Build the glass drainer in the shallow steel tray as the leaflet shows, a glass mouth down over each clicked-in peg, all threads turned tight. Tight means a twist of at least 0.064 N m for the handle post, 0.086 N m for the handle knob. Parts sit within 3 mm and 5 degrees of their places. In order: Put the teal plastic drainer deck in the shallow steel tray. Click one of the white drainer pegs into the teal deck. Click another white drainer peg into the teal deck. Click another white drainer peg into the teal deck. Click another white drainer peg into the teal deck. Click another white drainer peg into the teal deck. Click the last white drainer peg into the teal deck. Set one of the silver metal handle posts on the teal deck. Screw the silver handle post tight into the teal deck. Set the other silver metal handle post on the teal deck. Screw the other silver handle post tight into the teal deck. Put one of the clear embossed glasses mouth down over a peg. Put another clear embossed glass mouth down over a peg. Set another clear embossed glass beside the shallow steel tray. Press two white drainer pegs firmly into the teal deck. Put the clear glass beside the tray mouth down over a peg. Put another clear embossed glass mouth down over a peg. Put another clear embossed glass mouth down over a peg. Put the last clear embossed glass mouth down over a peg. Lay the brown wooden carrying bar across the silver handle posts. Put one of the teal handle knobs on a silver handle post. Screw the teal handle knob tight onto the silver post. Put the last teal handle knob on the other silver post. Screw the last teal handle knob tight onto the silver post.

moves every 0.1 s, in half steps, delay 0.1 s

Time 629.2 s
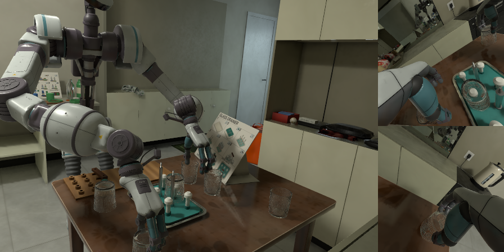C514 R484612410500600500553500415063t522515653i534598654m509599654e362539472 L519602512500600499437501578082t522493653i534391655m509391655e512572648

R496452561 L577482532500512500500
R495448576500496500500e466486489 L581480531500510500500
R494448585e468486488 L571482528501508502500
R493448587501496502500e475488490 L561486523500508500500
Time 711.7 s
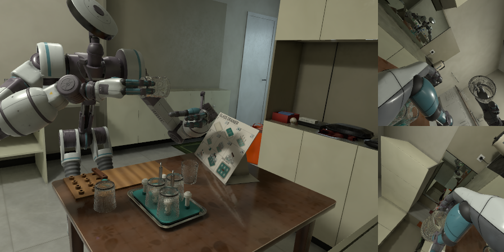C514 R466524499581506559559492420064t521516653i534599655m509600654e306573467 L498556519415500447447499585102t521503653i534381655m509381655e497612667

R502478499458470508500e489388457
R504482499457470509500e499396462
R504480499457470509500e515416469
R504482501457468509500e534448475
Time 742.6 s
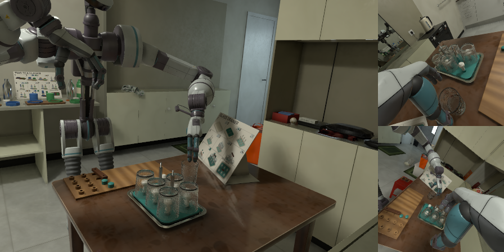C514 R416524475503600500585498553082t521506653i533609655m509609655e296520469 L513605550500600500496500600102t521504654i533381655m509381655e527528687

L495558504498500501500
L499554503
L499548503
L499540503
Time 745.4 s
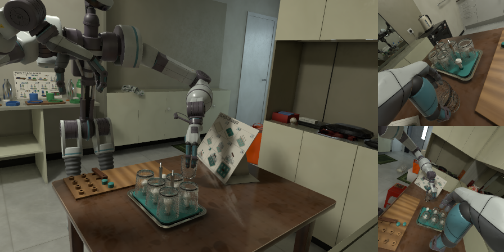C514 R420530472508598518591485539092t521502653i534614655m509614655e294526471 L511611548496600499495501600070t522489653i533398654m509398655e525533687

R519544476543530491500 L480430450489492529500
R521546476543532491500 L476428443489492534500
R521546476543532491500 L475424441489490536500
R519548476543532489500 L475424441489490536500
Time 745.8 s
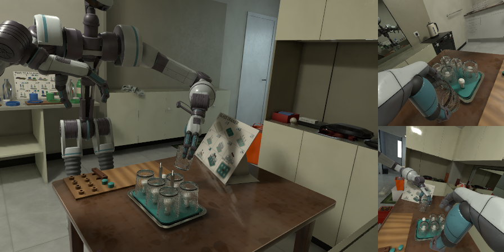C514 R425539468521586546595471510092t521502653i534614655m509614655e290536477 L505595536473596491488506599070t521489653i533398654m509398655e526536682

R517548477543532489500e475542532 L474426439487490536500
R518550479543532489500e477542531 L471432436486490537500
R518548479543532489500 L470438432486490539500
R519550481545532490500 L468450428486488543500
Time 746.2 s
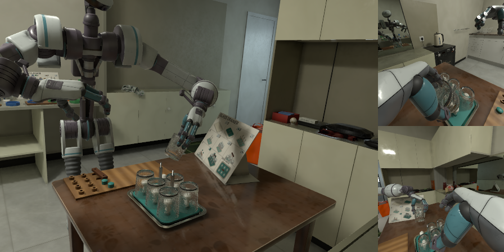C514 R429548464540566563591466478092t521502653i533614655m509614655e285545483 L497580522449584480479510597070t521489653i533398654m509398655e525545673

R519548481545532490500 L466456423484486546500
R519550483543530491500 L464468422484486546500
R519550483543532489500 L461476420484486546500
R520550484543532489500 L459488419483486548500
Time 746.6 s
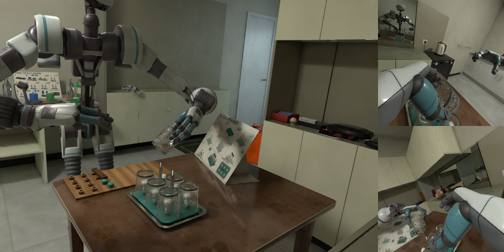C514 R434557460560540569580472447092t521502653i534614655m509614655e284556492 L488571505427560467466510594070t521489653i533398654m509398655e519562661

R519550487543532491500e493546541 L457496420483486548500
R521548488543532491500e496544542 L457504420483486548500
R519548489543532491500e501548544 L459510419483486548500
R516542492541530490500e500544542 L457516422484486546500
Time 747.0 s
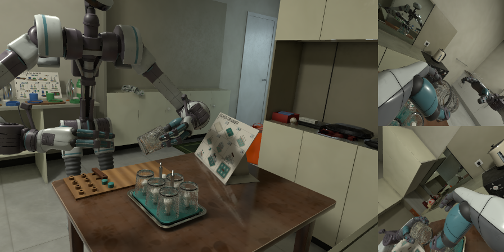C514 R439567456577514562564488424092t521502653i534614655m509614655e283566500 L478569487415526455455506589070t520489653i533398654m509398655e505580648

R516532497537526491500e500536536 L460520429487486541500
R523518505521516495500 L468516446490488531500
R530512513508508497500 L479512465493492522500
R523506511 L492506484496494512500
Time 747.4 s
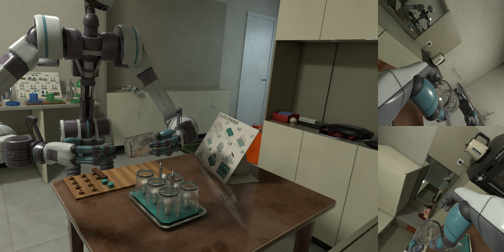C514 R444571456585500553553500415092t521502653i533614655m509614655e285572505 L471571474415502448448500585070t520489653i533398654m509398655e490592637

R510504505 L499504496
L498500501
Lt503475497
R503500501
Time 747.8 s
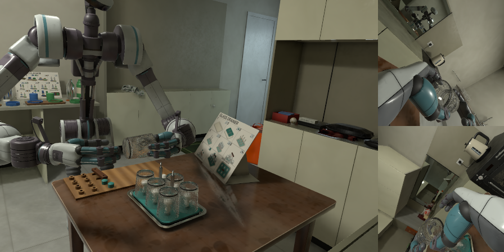C514 R445572456585500553553500415092t521502653i533614655m509614655e286573505 L471571473415500447447500585070t520489653i533398654m509398655e488593637

R521508512501498497500
R540514522502496495500
R549512529503498497500
R546504528
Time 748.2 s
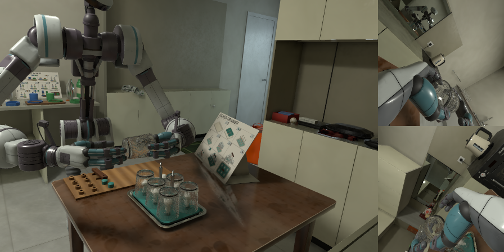C514 R452574460584497554554500416092t521502653i533614655m509614655e292577507 L471571473415500447447500585070t521489653i533398654m509398655e488593637

R539500526e522502490 L500498500
R532500525500500500500e518500490
R520498514e510498492
hold
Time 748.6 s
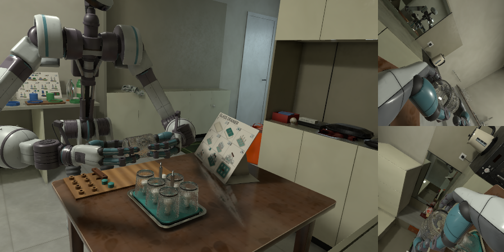C514 R459573465584497554554500416092t521502653i533614655m509614655e296578505 L471571473415500447447500585070t521489653i533398654m509398655e488593637

R500500500
Rt500502500i500499500m500499500
Rt500506500i500495500m500495500
Rt500509500i500492500m500492500
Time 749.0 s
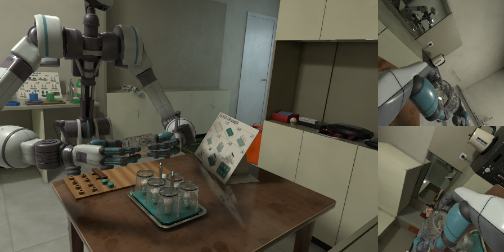C514 R459574465584497554554500416088t521504653i533612655m509613655e296578505 L471571473415500447447500585070t521489653i533398654m509398655e488593637

Rt500511500i500490500m500490500
Rt500511500i500489500m500489500
Rt500511500i500489500m500489500
Rt499500500i500501500m500500499
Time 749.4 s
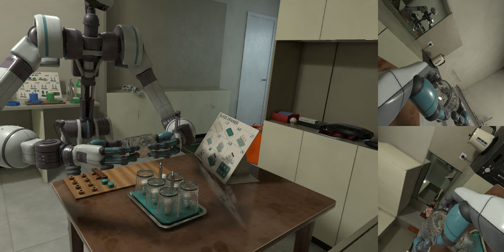C514 R459574465584497554554500416066t522514653i534600655m509601655e296578505 L471571473415500447447500585070t521489653i533398654m509398655e488593637

Rt500508500i500499500m500498499
Rt501518498i499495499m500494498
Rt502523497i499491499m500491498
Rt501521497m500491498
Rt501524497i499487499m500486498
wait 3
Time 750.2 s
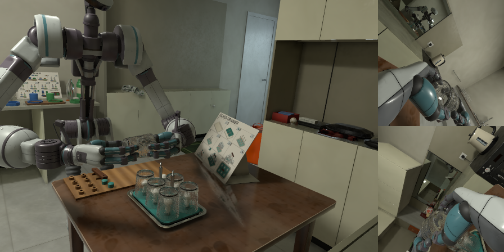C514 R459574465584497554554500416063t522516653i533599655m509600654e296578505 L471571473415500447447500585071t521489653i533397655m509398655e488593637

Lt502481499i500508500m500510499
Lt501494500i500503500m500504500
L501500502t500501500i500499500m500499500
hold
Li500499500
Lt500501500i500499500m500499500
Lt500503500i500497500m500498500
Lt500506500i500493500m500493500
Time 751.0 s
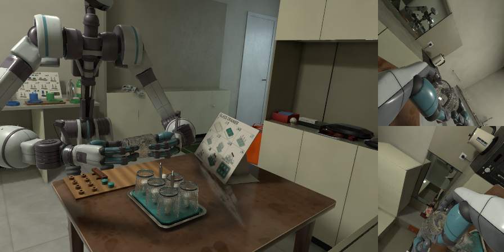C514 R459574465584497554554500416063t521516653i533599655m509600654e296578505 L471571473415500447447500585076t521491653i533395655m509395655e488593637

Lt501508500i500491500m500489500
Lt501509500i500490500m500489500
Lt500508500i500492500m500492500
Lt500505500
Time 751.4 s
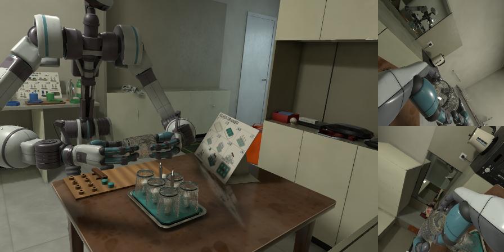C514 R459574465584497554554500416063t521516653i533599655m509600654e296577505 L471571473415500447447500585098t521502653i534383655m509383655e488593637

hold
hold
Rt503525496i499489499
hold
hold
L503498501
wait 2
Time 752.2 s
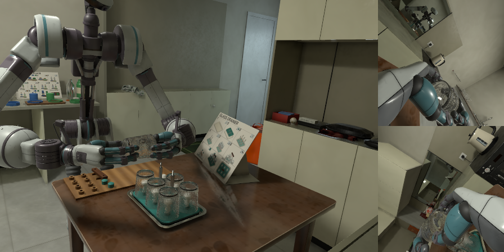C514 R459574465584497554554500416063t521516653i533599655m509600654e296577505 L472571474415500447447500585102t521504653i534381655m509381655e488593637

R497500499 L503500503
R480500490 L522500514
R464500483498500501500 L542498528
R473496495487494507500 L562488542
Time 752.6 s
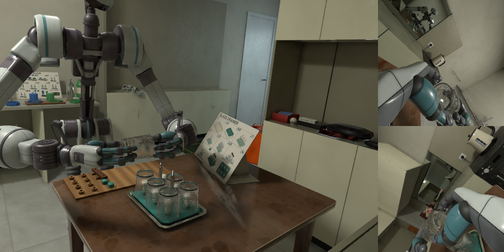C514 R455574463584498554554500416063t521516653i533599655m509600655e293577506 L476571476415500447447500585102t521504653i534381655m509381655e489593640

R497490516475486513500 L573474551
R522486537466482518500 L577454549
R535488551459478523500 L573438544e545464531
R537488557458478525500e516414420 L565426541e551460529
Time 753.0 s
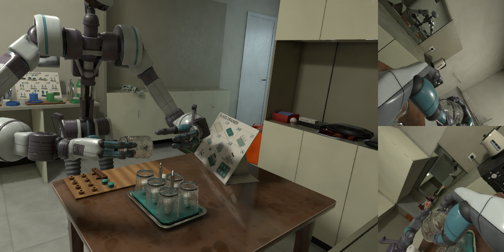C514 R458573470576522562565489425063t521516653i533599655m509600655e292564493 L492562486415500447447499585102t521504653i533381655m509381655e496587647

R536486559456478526500e525424432 L561420540e547458526
R535486562456478526500e534426435 L558418539e544460523
R537482561456478524500e543426436 L560414538e543458519
R537486561456476524500 L560420538e541458519
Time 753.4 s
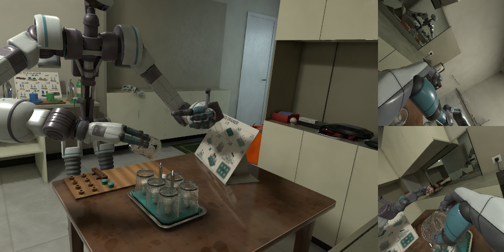C514 R465572483559554560578480441063t521516653i533599655m509600655e299548479 L505545495415500447447499585102t521504653i533381655m509381655e506578652

R540486564456476526500 L558422537e536460519
R540484564456478526500 L553426534498502501500e533462514
R540486564456478524500 L544438529
R538486565456478524500 L533456520
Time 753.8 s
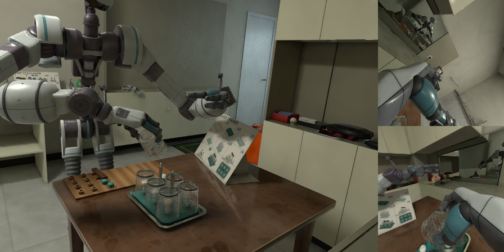C514 R473571496537581546591481462063t522516653i533599655m509600655e315540471 L516530502415500447447500585102t521504653i533381655m509381655e513570656

R539488567456478524500 L522472514
R539488569456478524500 L511486507
R538490565456478526500
R533492556456478526500e615444485
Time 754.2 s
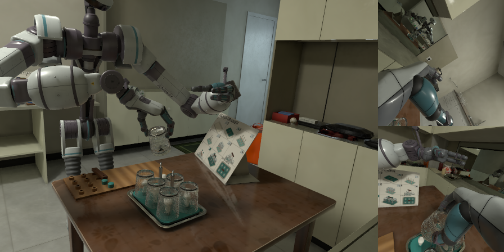C514 R480570509514597521598490482063t522516653i533599655m509600655e338533466 L519526503415500448448499585102t521504653i533381655m509381655e515568656

R527500548459478523500e607444490
R523524541472484516500
R520548538486492509500 L498500501
R510550522
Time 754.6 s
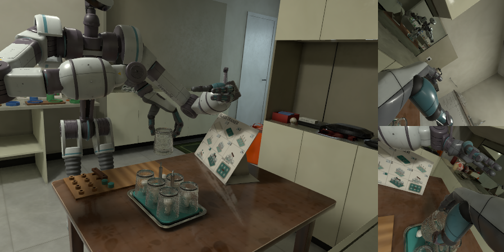C514 R485575517500600501600500495063t522516653i533599655m509600655e356528466 L519526504415500448448499585102t521504653i533381655m509381655e515568656

R503542508
R497524499
hold
hold
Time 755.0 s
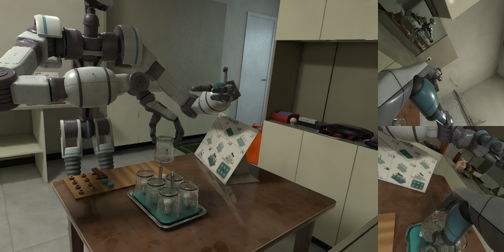C514 R485581518500600500600500495063t522516653i533599655m509600655e356531467 L519526503415500447447500585102t521504653i533381655m509381655e515568656

hold
hold
hold
R500520506499498498500
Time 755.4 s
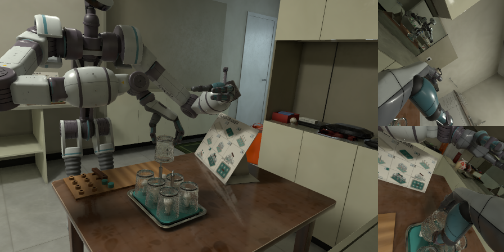C514 R485581518500600500600500495063t522516653i533599655m509600655e356531467 L519526504415500447447500585102t521504653i533381655m509381655e515568656

R500544511497496497500
R500562511497496497500e493532511
R500564506e491530512
R499568504e492534513
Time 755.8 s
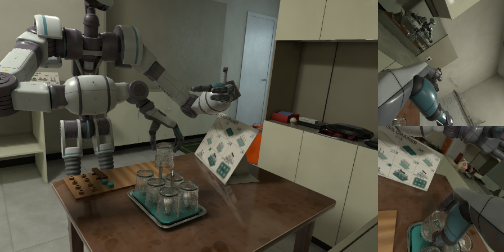C514 R485593520502600499600498498063t522516653i533599655m509600655e355538469 L519526504415500447447500585102t521504653i533381655m509381655e515568656

R499572503e493538515
R500572500499500498500e493538515
R500568500e493534515
R498556501
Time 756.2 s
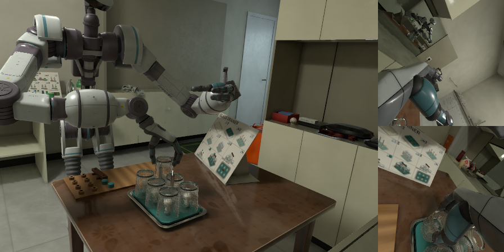C514 R485609520502600499600498498063t522516653i533599655m509600655e354545473 L519526504415500447447500585102t521504653i533381655m509381655e515568656

R500538500
R500518500
hold
hold
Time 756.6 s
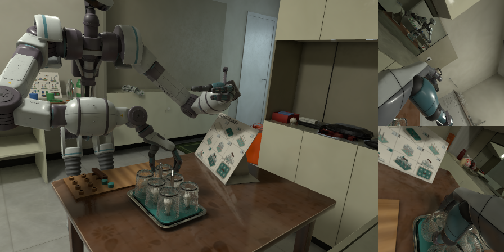C514 R485614520502600499600498498063t522516653i533599655m509600655e353548474 L519526504415500447447500585102t521504653i533381655m509381655e515568656

hold
R502502499
R506506498t500525496m500488498
R506508498
R504510499
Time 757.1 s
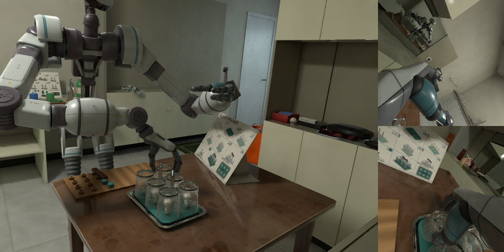C514 R486615520502600499600498498063t522516653i533599655m509601655e354549475 L519526504415500447447500585102t521504653i533381655m509381655e515568656

R500510500
R500498500
hold
hold
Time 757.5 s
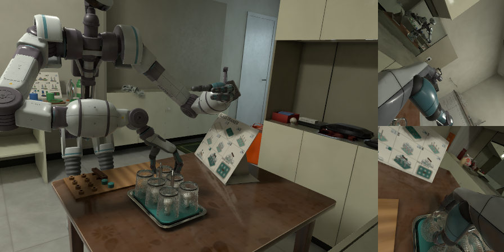C514 R486616520502600499600498498063t521516653i533600655m509601655e354549475 L519526504415500447447500585102t521504653i533381655m509381655e515568656

hold
hold
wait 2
R498496501
R498492501t503524496
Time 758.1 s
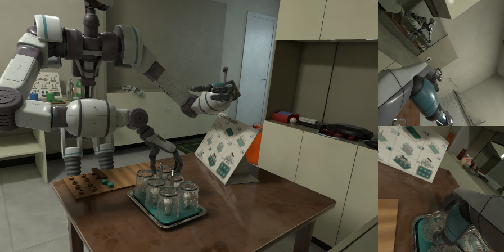C514 R486616520502600499600498498063t521516653i533600655m509601655e354549475 L519526504415500447447500585102t521504653i533381655m509381655e515568656

hold
R501496502
R499500504
R501504502
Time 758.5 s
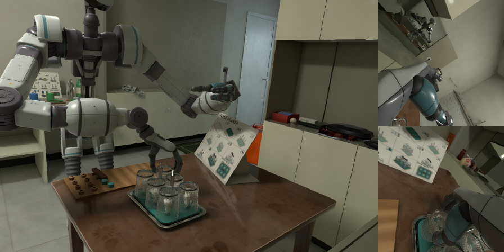C514 R486615520502600499600498498063t522516653i534600655m509601655e354549475 L519526504415500447447500585102t521504653i533381655m509381655e515568656

R500508500
R500508500
R500508500
R500498500 L500500500
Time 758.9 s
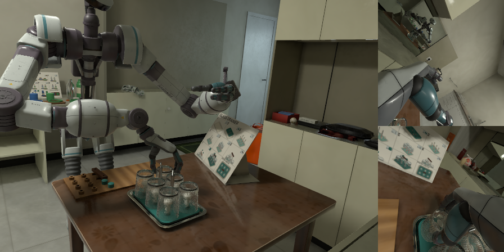C514 R486616520502600499600498498063t522517653i534600655m509601655e354550475 L519526504415500447447500585102t521504653i533381655m509381655e515568656

hold
hold
hold
hold
hold
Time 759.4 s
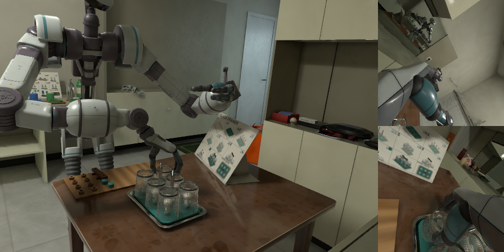C514 R486616520502600499600498498063t522516653i534600655m509601655e354550475 L519526504415500447447500585102t521504653i533381655m509381655e515568656

hold
R500496500
R498492501
R497490499
R495494498
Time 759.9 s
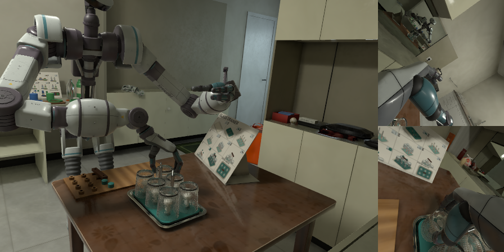C514 R486615520502600499600498498063t522516653i534600655m509601655e353549475 L519526504415500447447500585102t521504653i533381655m509381655e515568656

R496500499
R498506501
R500508500
R500508500
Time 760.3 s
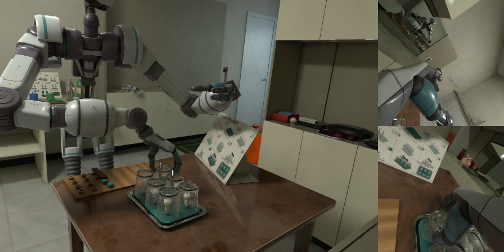C514 R485616520502600499600498498063t522516653i534600655m509601655e353550475 L519526504415500447447500585102t521504653i533381655m509381655e515568656

R500508500
R500498500
hold
hold
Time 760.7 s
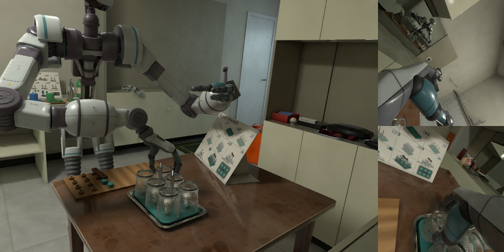C514 R485616520502600499600498498063t522516653i534600655m509601655e353550475 L519526504415500447447500585102t521504653i533381655m509381655e515568656

hold
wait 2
Rt500523497i500489499
R500500500t500511499i500495499m500494499
Rt501500500i499500500m500500501
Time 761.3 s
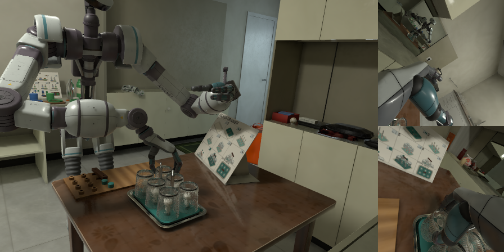C514 R485616520502600499600498498063t522516653i534600655m509601655e353550475 L519526504415500447447500585102t521504653i533381655m509381655e515568656

Rt500499500i499501500m500501500
hold
Rt500499500i500501500m500501499
Ri500502500m500501500
Rt500495500i500505500m500505500
Rt500491500i500508500m500508500
Rt500493500i500506500m500506500
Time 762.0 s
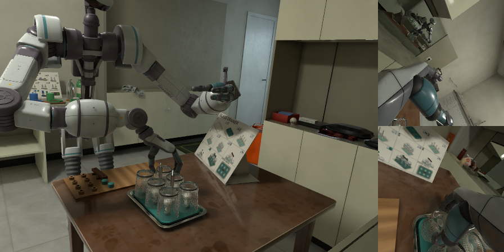C514 R485616520502600499600498498073t522511653i533605655m509606655e353550475 L519526504415500447447500585102t521504653i533381655m509381655e515568656

Rt500497500m500502500
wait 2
Rm500500499
R500498500
hold
R500498500
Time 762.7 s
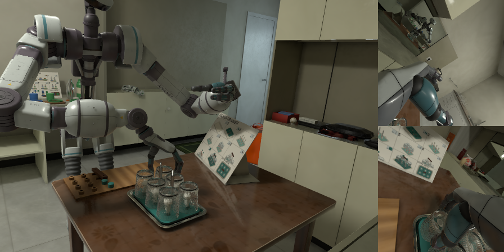C514 R485615520502600499600498498082t522507653i533609655m509610654e353550475 L519526504415500447447500585102t521504653i533381655m509381655e515568656

R500498500
hold
R499486498
R500468500
